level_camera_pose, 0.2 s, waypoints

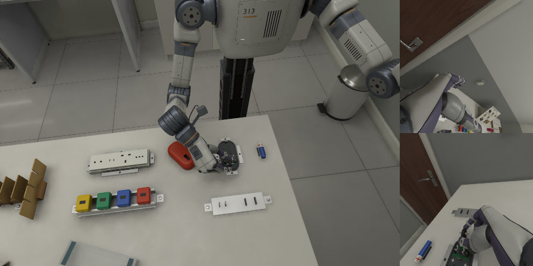R 57 712 345, 74 67 7, 10 0 -99, 10, tips 15 29 125, 15 63 126, 7 45 64, -10 42 58, -22 41 52. L 378 287 285, -97 -2 -25, -23 -39 89, 96, tips 15 12 123, 21 -106 124, 4 -106 125, -13 -107 122, -28 -104 102. Camera 768, -4 84 55, 100 5 0
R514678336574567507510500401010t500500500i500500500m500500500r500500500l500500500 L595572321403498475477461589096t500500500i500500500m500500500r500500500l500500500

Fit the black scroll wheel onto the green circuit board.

R515679339574566508511500401000t501508498i501491498
